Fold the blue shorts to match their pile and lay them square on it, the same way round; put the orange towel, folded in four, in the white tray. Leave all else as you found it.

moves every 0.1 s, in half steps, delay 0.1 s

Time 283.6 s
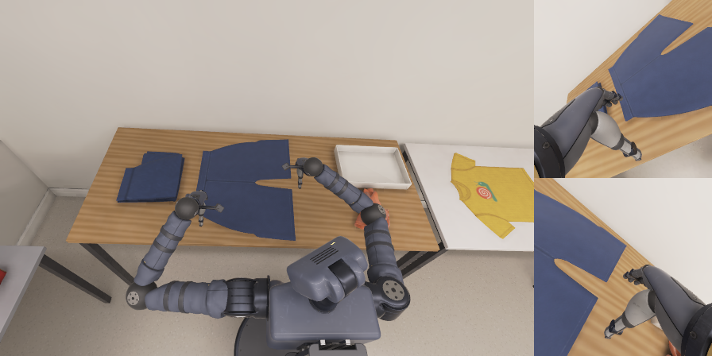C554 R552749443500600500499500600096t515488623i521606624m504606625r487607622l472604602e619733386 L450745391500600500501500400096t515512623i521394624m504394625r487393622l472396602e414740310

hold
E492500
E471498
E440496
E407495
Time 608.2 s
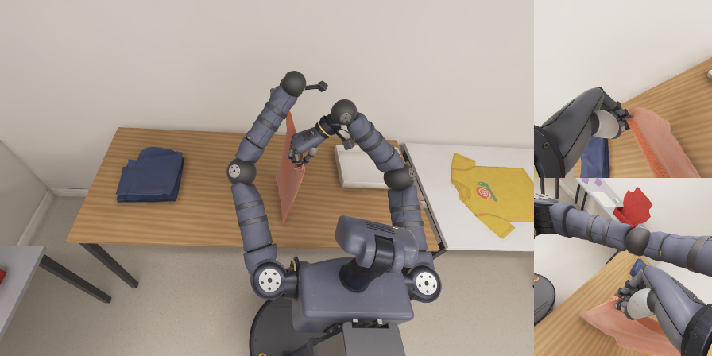C554 R538677401500600500403500478001t514534625i522551626m501551626r487547622l473549609e621676390 L526669457499600502516502401000t516461625i522448626m505461621r488453622l472451610e490674386

hold
hold
hold
hold
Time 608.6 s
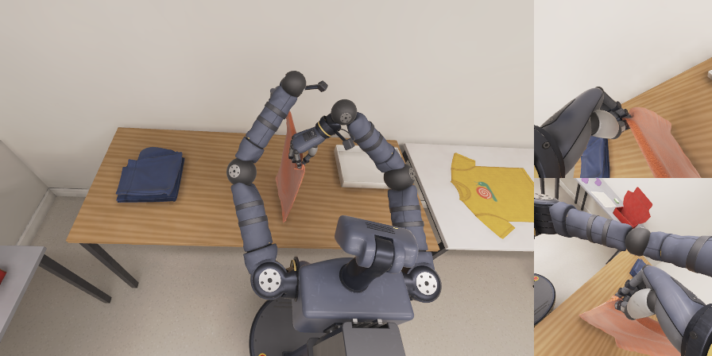C554 R538677401500600500403500478001t514534625i522551626m501551626r487547622l473549609e621676390 L526669457499600502516502401000t516461625i522448626m505461621r488453622l472451610e490674386

R489500496 L490500500
R478498495e486486493 L479500497
R472498492e487476489 L470500494
R467496491e484472485 L466500495
R465496491e480472484 L464500494
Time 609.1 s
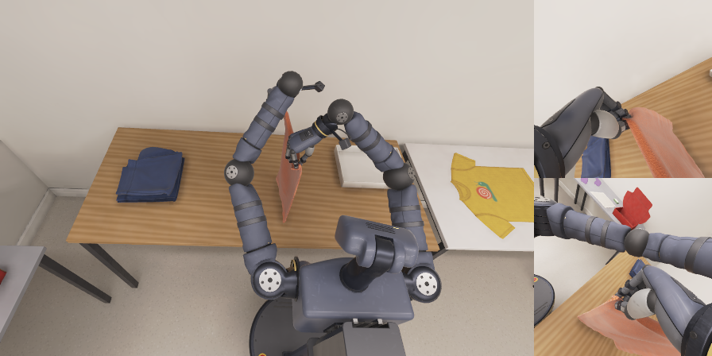C554 R535676400500600500403500478001t514534625i522551626m501551626r487547622l473549609e619673389 L522669456499600502516502401000t516461625i522448626m505461621r488453622l472451610e487674386

R465496491e478472482 L462502494
R461496490e473472481 L459502493
R459494491e469472480 L459502491
R459494489e469474478 L459500491
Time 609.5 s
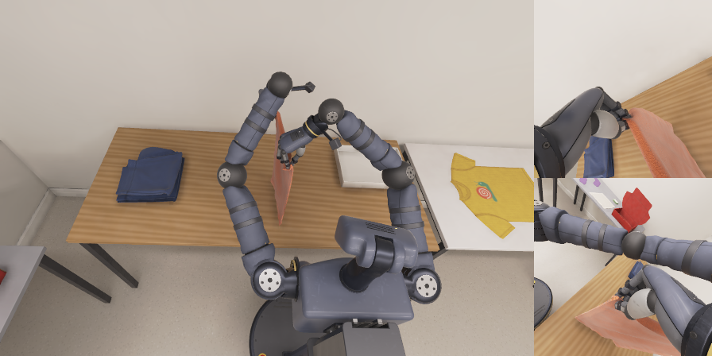C554 R527675398500600500403500478001t514534625i522551626m501551626r487547622l473549609e614667385 L514669455499600502516502401000t516461625i522448626m505461621r488453622l472451610e482676384

R461496490e468476476 L461500492
R465496491e469478478 L464502494e475502487
R470496492e471482480 L468502495
R472496494500502500500e473486481 L470500494
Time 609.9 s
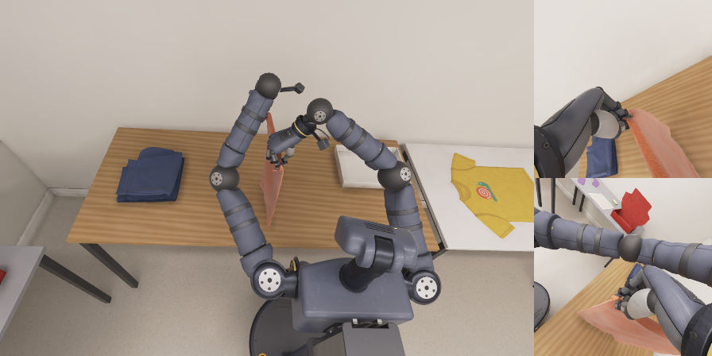C554 R519674396500600500403500478001t514534625i522551626m501551626r487547622l473549609e607662380 L506669453499600502516502401000t516461625i522448626m505461621r488453622l472451610e476677382

R476498495e474490483 L476500495
R485498497e486494491 L485500497
Re495498497
hold
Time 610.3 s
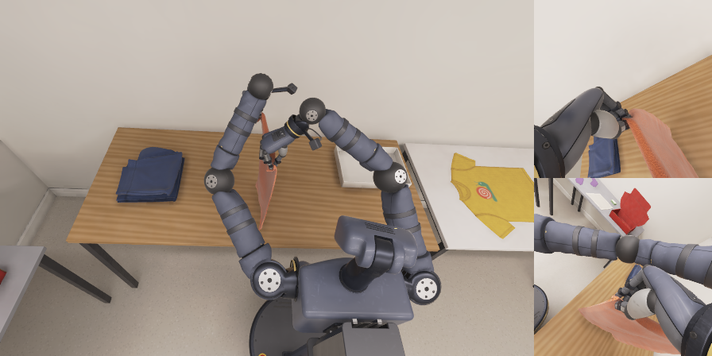C554 R514673395500600500402500478001t514534625i522551626m501551626r487547622l473549609e602660377 L501669452499600502516502401000t516461625i522448626m505461621r488453622l472451610e473677380

hold
hold
R500500498
hold
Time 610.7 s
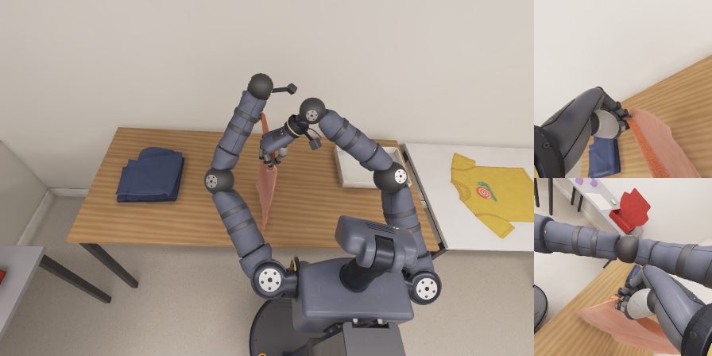C554 R514673395500600500402500478001t514534625i522551626m501551626r487547622l473549609e602659377 L501669452499600502516502401000t516461625i522448626m505461621r488453622l472451610e473677380

hold
hold
hold
hold
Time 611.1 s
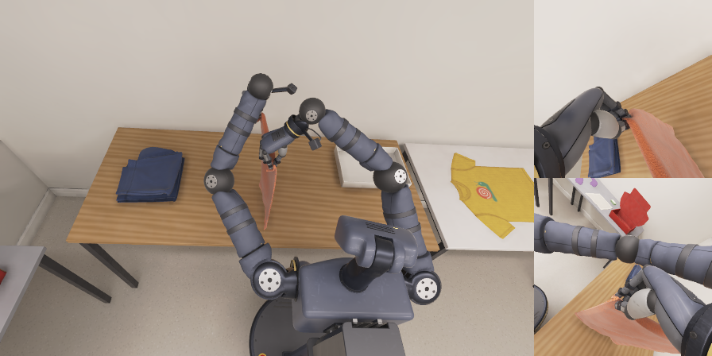C554 R514673395500600500402500478001t514534625i522551626m501551626r487547622l473549609e602659377 L501669452499600502516502401000t516461625i522448626m505461621r488453622l472451610e473677380

hold
hold
hold
hold
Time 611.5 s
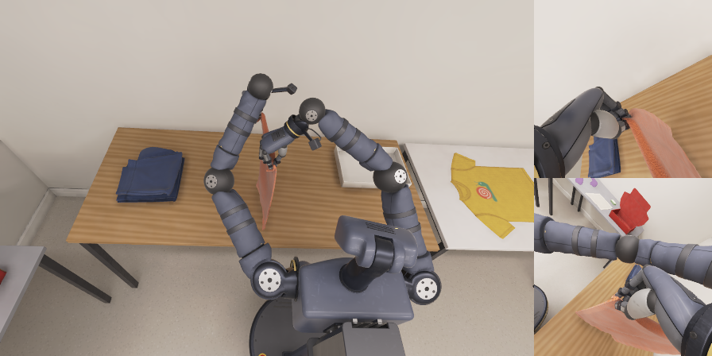C554 R514673395500600500402500478001t514534625i522551626m501551626r487547622l473549609e602659377 L501669452499600502516502401000t516461625i522448626m505461621r488453622l472451610e473678380

hold
hold
hold
hold
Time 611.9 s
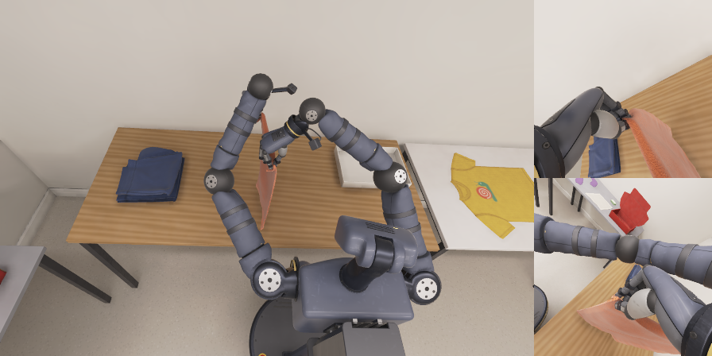C554 R514673395500600500402500478001t514534625i522551626m501551626r487547622l473549609e602659377 L501669452499600502516502401000t516461625i522448626m505461621r488453622l472451610e473678380

hold
hold
hold
hold
